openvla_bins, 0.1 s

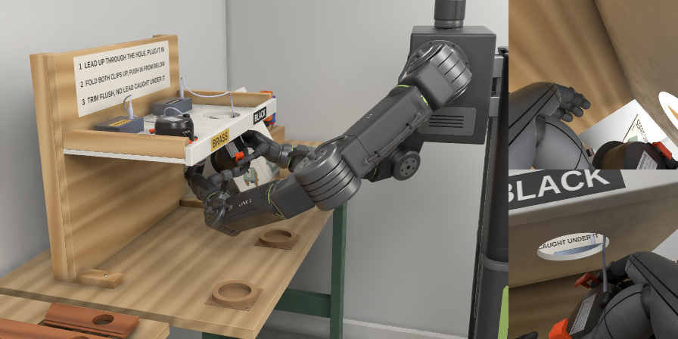R -48 -49 1547, -89 30 -35, -43 -81 41, 69, tips 13 1 106, 17 80 105, 4 85 105, -11 86 103, -24 88 86. L -95 -4 1481, 33 -48 81, 94 10 -32, 81, tips 12 16 101, 18 -94 101, 4 -94 103, -10 -95 99, -23 -92 83. Base. Camera 588, -1 -96 -28

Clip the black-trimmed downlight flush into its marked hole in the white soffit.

126 126 128 112 125 126 171 128 128 128 128 128 128 128 128 128 128 128 128 128 128 128 128 128 128 129 128 129 255 128 128 128 128 128 128 128 128 128 128 128 128 128 128 128 128 128 128
